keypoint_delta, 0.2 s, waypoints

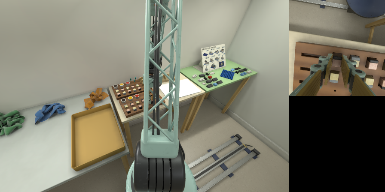R 59 666 691, 1 100 0, -90 0 -44, 24. Base. Camera 738, 0 67 74, 100 0 0

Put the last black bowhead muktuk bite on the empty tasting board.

R500513500496501498504500502 B500500500
